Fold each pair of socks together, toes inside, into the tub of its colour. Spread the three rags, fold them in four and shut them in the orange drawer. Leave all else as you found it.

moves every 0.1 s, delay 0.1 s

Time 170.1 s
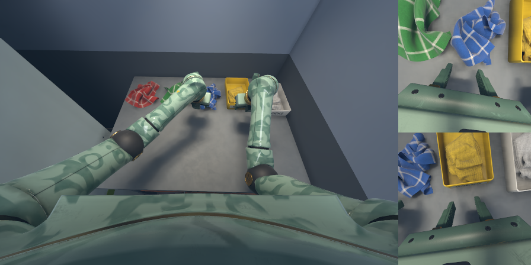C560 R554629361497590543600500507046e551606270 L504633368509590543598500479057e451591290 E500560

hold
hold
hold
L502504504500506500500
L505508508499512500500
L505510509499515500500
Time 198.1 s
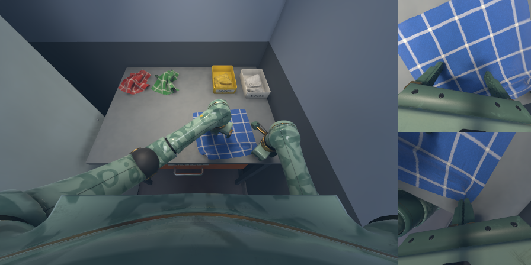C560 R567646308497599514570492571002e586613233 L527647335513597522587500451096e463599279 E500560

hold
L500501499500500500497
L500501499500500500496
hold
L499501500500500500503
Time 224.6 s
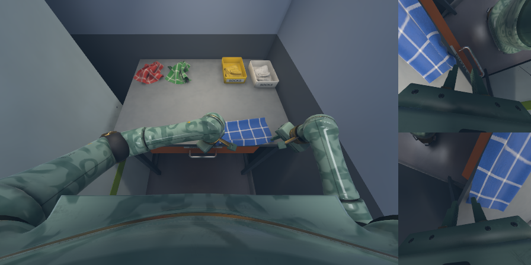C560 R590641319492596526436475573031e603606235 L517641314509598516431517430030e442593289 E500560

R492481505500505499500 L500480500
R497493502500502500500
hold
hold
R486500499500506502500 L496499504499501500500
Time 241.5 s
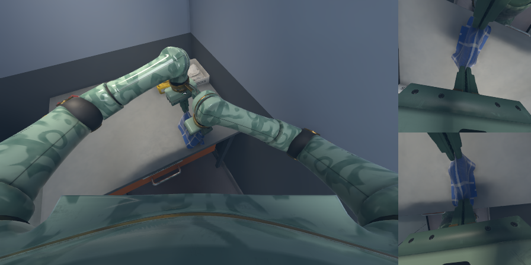C560 R500620323482594529583499555002e578590292 L489615345507600500417506445002e428571303 E500560

L496513494499500503500
hold
hold
hold
hold
Re498505496
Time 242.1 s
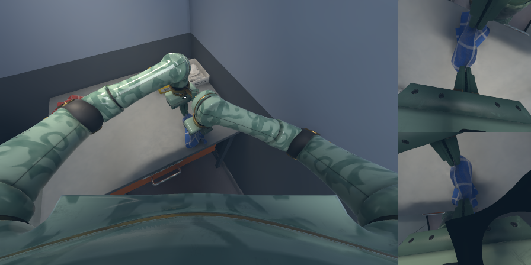C560 R500620323482594529583499555002e578590292 L488620343503600499416502445002e428573302 E500560

Re492514488
Re487522481
Re483523478
R500501499e485519480
Re491510489
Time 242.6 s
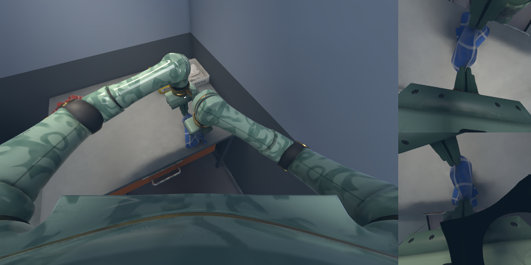C560 R500620323481594529583499555002e573597285 L488620343503600498416502445002e428573302 E500560

hold
hold
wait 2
L500501500
R500501500e501495497 Le503499497
Re502490494 Le504495494
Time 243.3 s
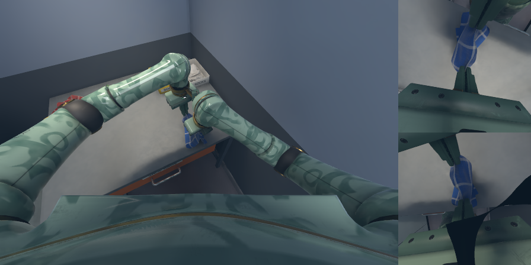C560 R500620323482594530583499555002e571600282 L488620343503600499416501445002e428573301 E500560

Re503487491 Le505492493
R501500498e504486491 Le505492492
Re504485492 L500500499e505491492
R500500499e503485493 Le505490493
Re502487494 Le504491494
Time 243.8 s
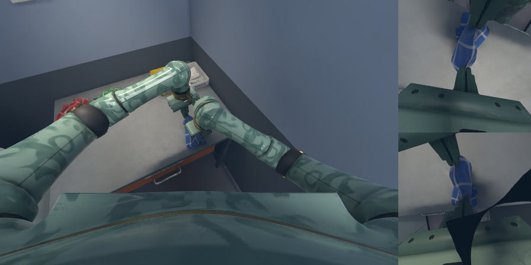C560 R500628325482594530583499555002e573601281 L488628345503600498416501445002e430577300 E500560

R500499499e501490496 L500499499e503493496
Re501494498 Le501496498
hold
hold
R500499500
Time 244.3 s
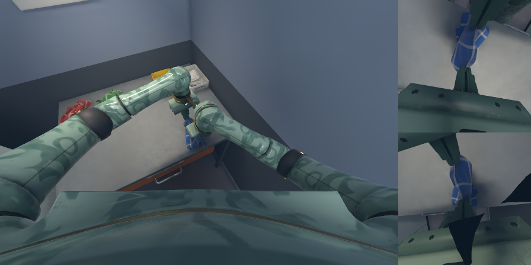C560 R500633327482594530583499555002e573602280 L488633346503600498416501445002e431579300 E500560

hold
hold
hold
Re490509488
Re479517476
Re474519470
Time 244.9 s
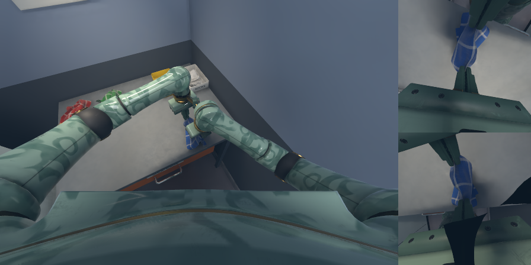C560 R500633326481594529583499555002e572603278 L488633346503600498416501445002e431579300 E500560

R500500499500500499500e471516470
R501500499e473512474
R501500499e483507484
hold
hold
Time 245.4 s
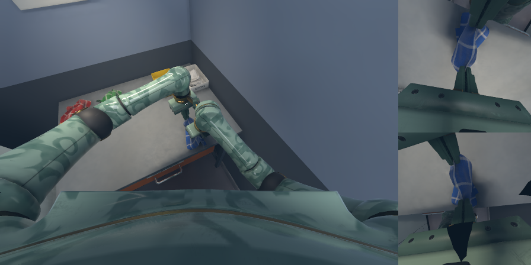C560 R500633327482594529583499555002e560610265 L488633346503600498416502445002e431579300 E500560

hold
R505488506501500501500 L505488507502500497500
R511477513503500503500 L510478514503500494500
R517476518503500504500 L516477518504500492500
R520484519503501503500 L519484519504500493500
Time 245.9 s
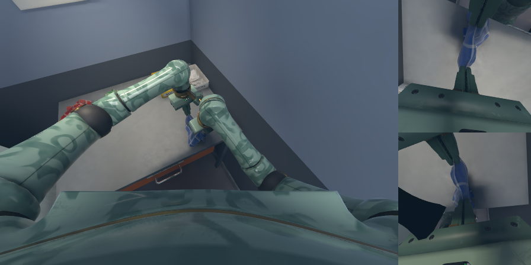C560 R503627330479592532583500555002e560610266 L490627350509600501417508445002e432577301 E500560

R524491520503501500500 L523491520505500493500
R528496520503500498500 L526495521506500492500
R532498521503500496500 L531498522506500492500
R535499523502500496500 L536499523506500491500
R539499525502500497500 L541499525506500491500
